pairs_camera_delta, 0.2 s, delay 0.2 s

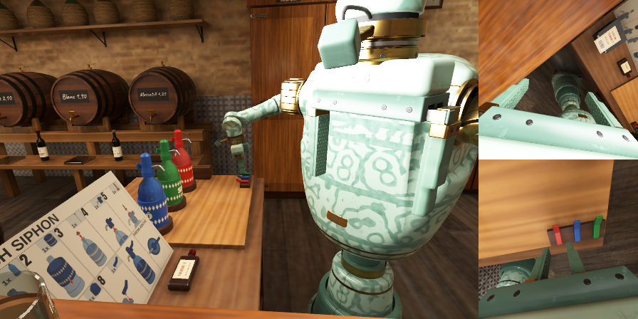R 15 42 1203, 21 93 31, 7 -33 94, 31. L 132 22 295, 3 95 32, -56 -25 79, 110. Base. Camera 531, -4 -94 -33

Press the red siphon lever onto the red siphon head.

R: position x=+5 y=+3 z=+3 rotation rx=+0.0 ry=+1.5 rz=+0.6 | L: position x=+0 y=+0 z=+0 | base forward=+0 left=+0 turn_left=+0.0
